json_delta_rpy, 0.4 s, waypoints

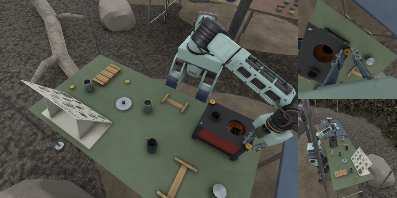R 449 427 189, -1 1 -100, 68 73 0, 25. Base. Camera 905 207 866, -50 -33 -80, -54 84 0

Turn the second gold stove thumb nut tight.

{"arm": {"position": {"x": -0.7, "y": 0.6, "z": -0.9}, "rotation": {"roll": -0.6, "pitch": 0.0, "yaw": -50.0}, "grip": 0.10}, "base": {"forward": -0.1, "left": 0.0, "turn_left": 0.0}}
